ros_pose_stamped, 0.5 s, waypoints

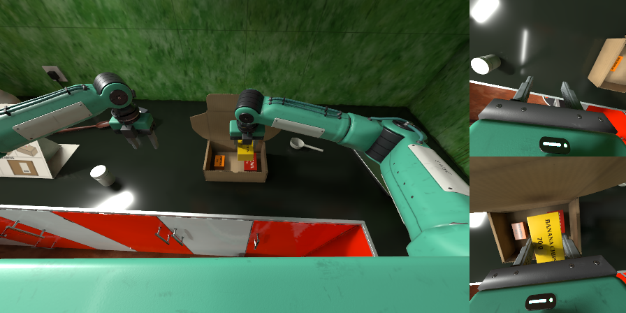R 578 -42 152, 21 0 -98, -1 -100 0, 57. L 546 309 188, 0 0 -100, 0 -100 0, 60. Base. Head 0 52. Camera 131 1 653, 61 0 -79, -1 -100 0
right_pose: {position: {x: 0.5778, y: -0.0415, z: 0.1517}, orientation: {x: 0.994, y: -0.003, z: 0.106, w: 0.001}}
right_gripper: {position: 0.0568}
left_pose: {position: {x: 0.5463, y: 0.3092, z: 0.1884}, orientation: {x: -1.000, y: -0.002, z: 0.000, w: 0.002}}
left_gripper: {position: 0.0598}
base: {forward: 0.0000, left: 0.0000, turn_left: 0.000}
head: {pan: -0.005, tilt: 0.905}

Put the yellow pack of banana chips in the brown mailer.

right_pose: {position: {x: 0.5879, y: 0.0003, z: 0.1380}, orientation: {x: 0.994, y: -0.015, z: 0.108, w: 0.002}}
right_gripper: {position: 0.0541}
left_pose: {position: {x: 0.5461, y: 0.3088, z: 0.1888}, orientation: {x: -1.000, y: -0.002, z: 0.000, w: 0.002}}
base: {forward: -0.0001, left: 0.0000, turn_left: 0.000}
